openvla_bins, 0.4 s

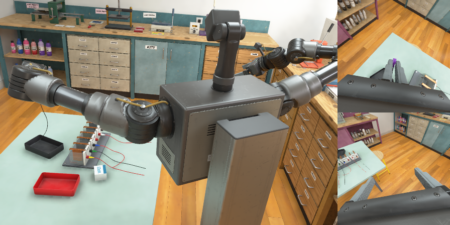R 340 -196 1439, -64 18 75, 60 -49 63, 110. L -604 -64 1406, -28 32 91, 94 -10 33, 9. Base. Camera 880, 6 -88 -47

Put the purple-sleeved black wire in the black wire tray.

128 128 128 128 128 128 255 121 178 135 128 128 128 0 128 128 128
